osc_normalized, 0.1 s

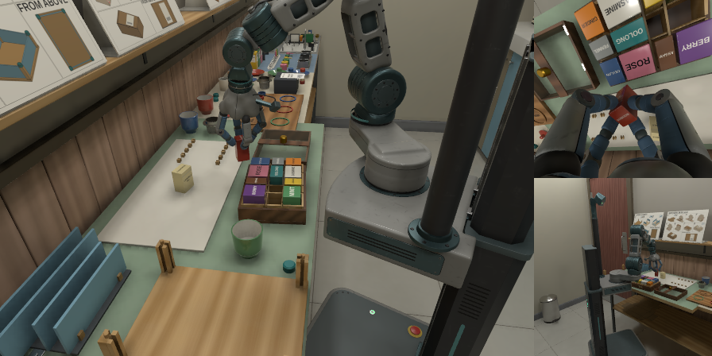R 470 42 156, 15 -14 -98, 62 78 -1, 30, tips 0 -23 157, 23 0 157, 0 25 157, -22 0 156. Base. Camera -85 760 600, 47 -70 -54, -84 -54 -2

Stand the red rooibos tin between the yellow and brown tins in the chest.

[-0.131, 0.035, 0.015, -0.010, -0.009, -0.109, 0.82, 0.000, 0.000, 0.000, 0.000, 0.000, 0.000, 0.000, 0.000, 0.000, 0.000, 0.000, 0.000, 0.000, 0.000, 0.000]
